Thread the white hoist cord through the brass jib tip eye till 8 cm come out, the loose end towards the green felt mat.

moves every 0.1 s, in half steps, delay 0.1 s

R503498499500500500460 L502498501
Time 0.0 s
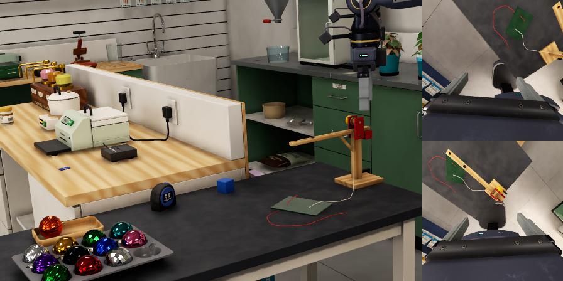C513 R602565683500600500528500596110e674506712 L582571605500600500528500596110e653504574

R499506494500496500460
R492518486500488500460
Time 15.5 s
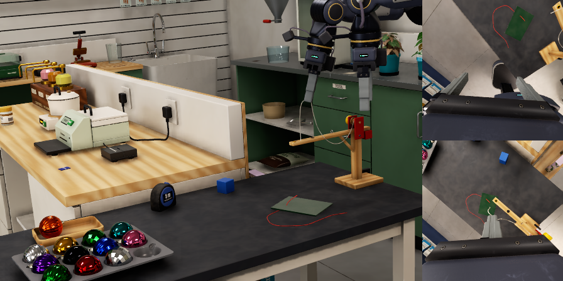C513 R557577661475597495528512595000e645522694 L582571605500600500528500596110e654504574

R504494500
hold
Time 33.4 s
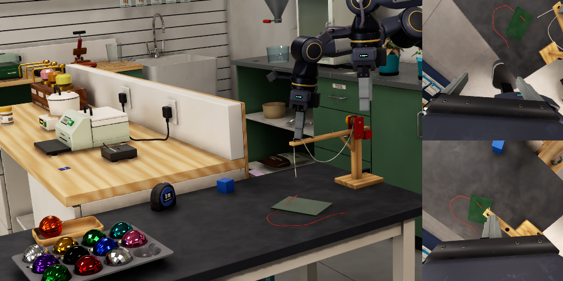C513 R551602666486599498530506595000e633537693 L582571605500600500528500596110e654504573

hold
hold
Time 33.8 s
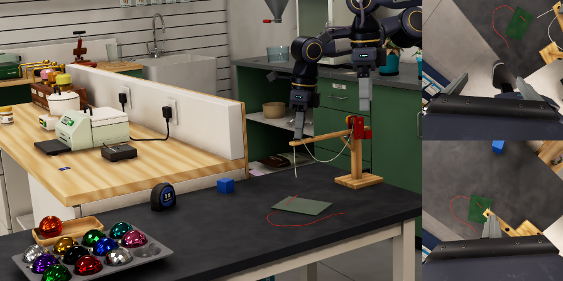C513 R551602666486599498530506595000e633537693 L582571605500600500528500596110e654504573

hold
hold
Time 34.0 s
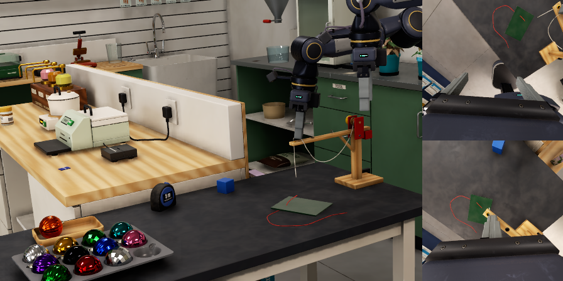C513 R551602666486599498530506595000e633537693 L582571605500600500528500596110e654504573

hold
hold
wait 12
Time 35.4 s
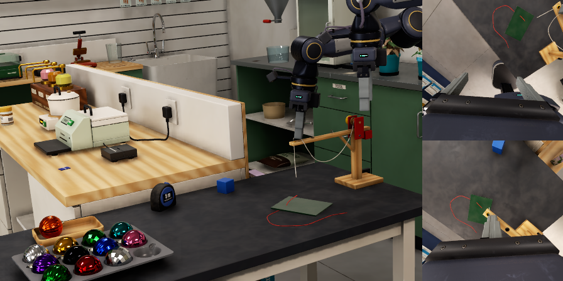C513 R551602666486599498530506595000e633537693 L582571605500600500528500596110e654504573

hold
hold
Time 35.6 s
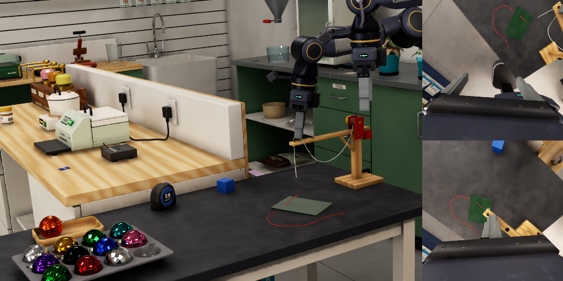C513 R551602666486599498530506595000e633537693 L582571605500600500528500596110e654504573

hold
hold
hold
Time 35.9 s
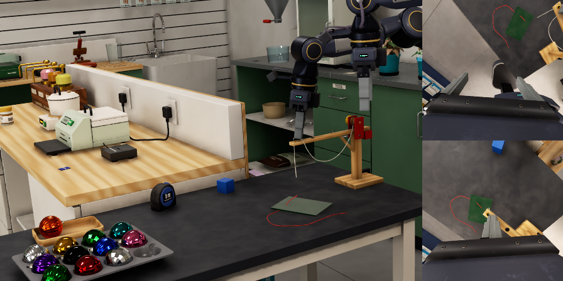C513 R551602666486599498530506595000e633537693 L582571605500600500528500596110e654504573

hold
hold
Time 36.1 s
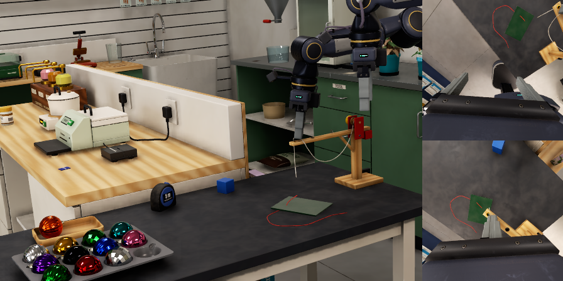C513 R551602666486599498530506595000e633537693 L582571605500600500528500596110e654504573

hold
hold
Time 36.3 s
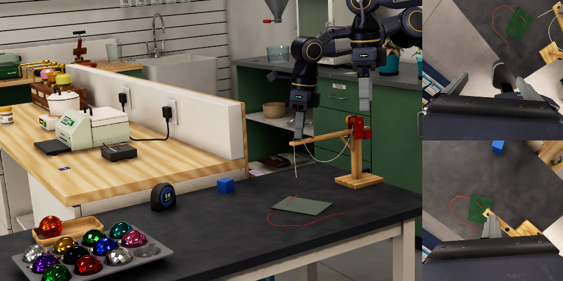C513 R551602666486599498530506595000e633537693 L582571605500600500528500596110e654504573

hold
R503498502498502499535
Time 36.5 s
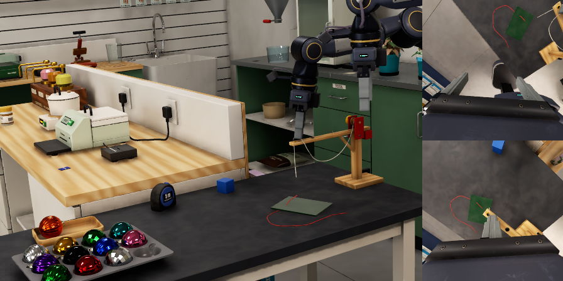C513 R551602666486599498530506595000e633537693 L582571605500600500528500596110e654504573

hold
R503500502500500500500
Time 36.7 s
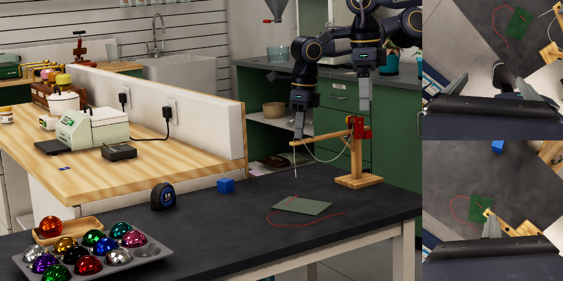C513 R551602666486599498531507595000e633537693 L582571605500600500528500596110e654504573

hold
R503498499
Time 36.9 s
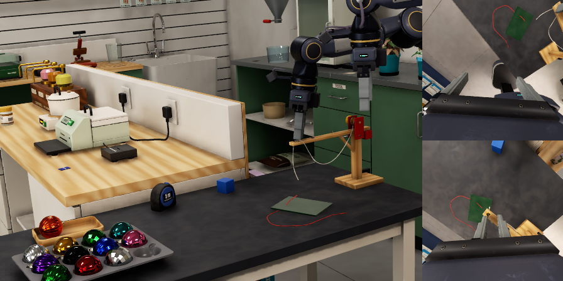C513 R551602666486599498530506595035e633537693 L582571605500600500528500596110e654504573

hold
R502492501
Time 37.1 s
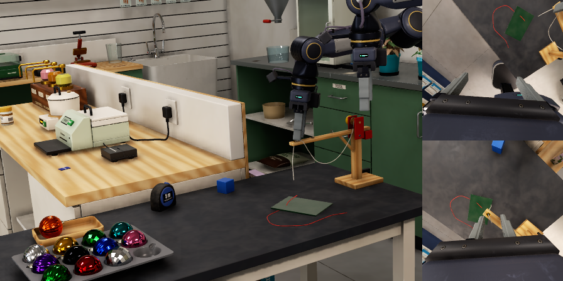C513 R551602666486599498530506595035e633537693 L582571605500600500528500596110e654504573

R503482502
R506464501
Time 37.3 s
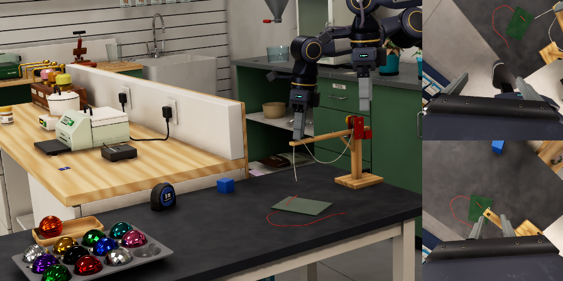C513 R551601666486599498530506595035e633537693 L582571605500600500528500596110e654504573

R509444501
R514426504
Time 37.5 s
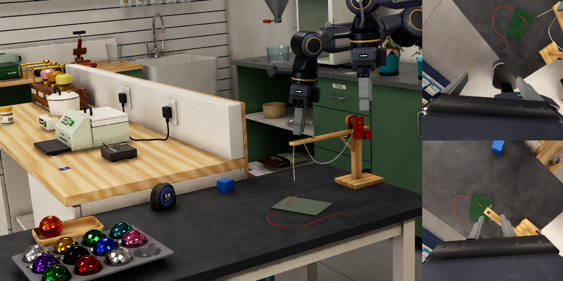C513 R551595666486599498530506595035e634535692 L582571605500600500528500596110e654504573

R522416506
R526416507
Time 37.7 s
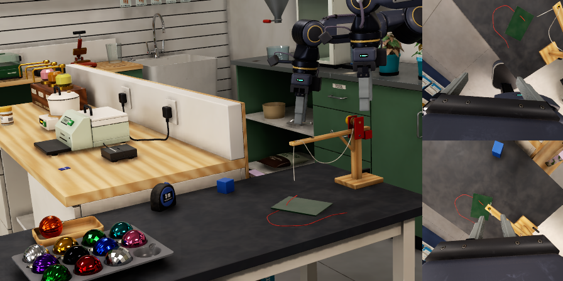C513 R552589667486599498530506595035e635534692 L582571605500600500528500596110e654504573

R528430503
R525448506
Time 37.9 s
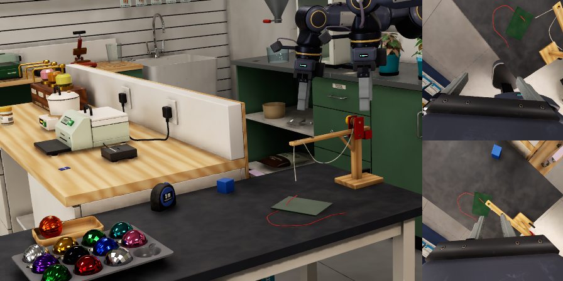C513 R556579667486599498530507595035e639529692 L582571605500600500528500596110e654504573

R517468506
R512482503
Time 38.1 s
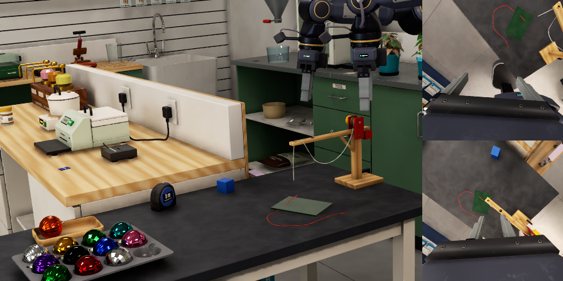C513 R558576667486599498530506595035e640528693 L582571605500600500528500596110e654504573

hold
R504496500
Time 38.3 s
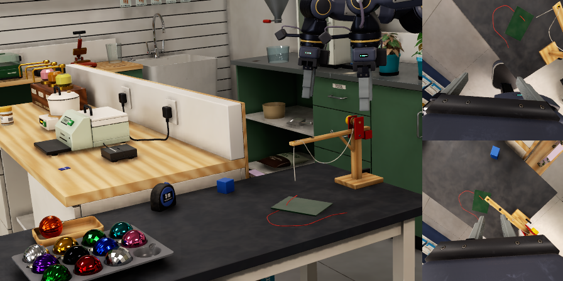C513 R558575667486599498530506595035e640527693 L582571605500600500528500596110e654504574

hold
hold
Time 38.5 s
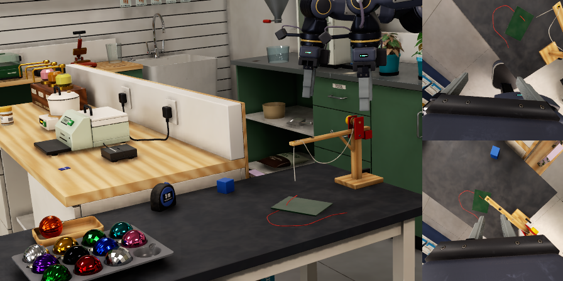C513 R558575667486599498530506595035e640527693 L582571605500600500528500596110e654504574

hold
hold
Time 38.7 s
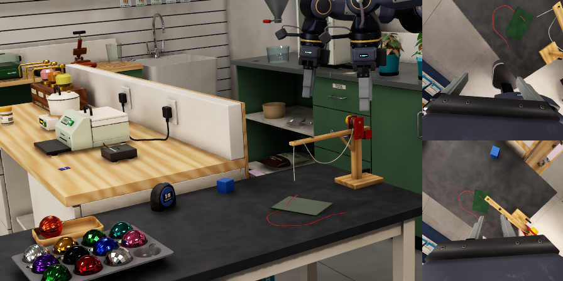C513 R558575667486599498530506595035e640527693 L582571605500600500528500596110e654504574

hold
hold
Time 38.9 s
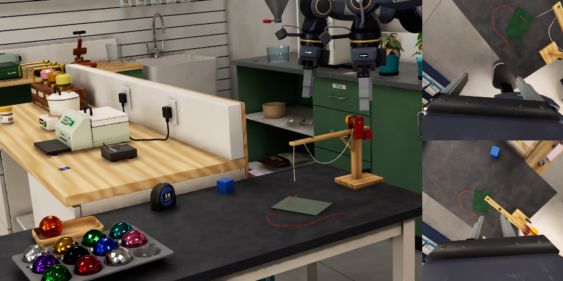C513 R558575667486599498530506595035e640527693 L582571605500600500528500596110e654504573

hold
hold
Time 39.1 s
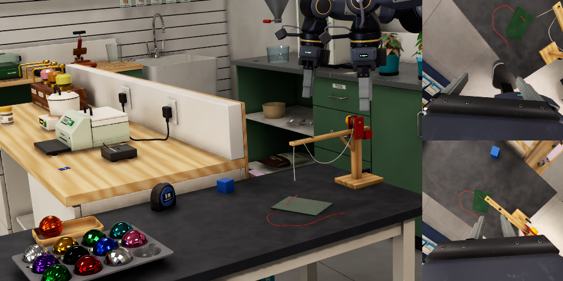C513 R558575667486599498530506595035e640527693 L582571605500600500528500596110e654504573

hold
hold
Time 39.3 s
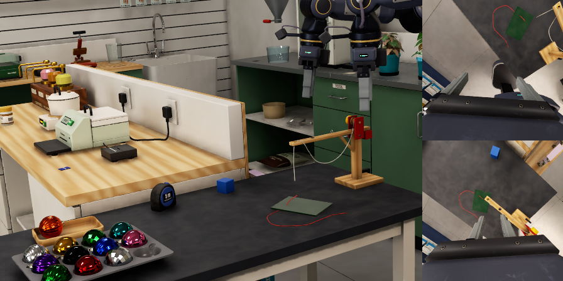C513 R558575667486599498530506595035e640527693 L582571605500600500528500596110e654504573

done
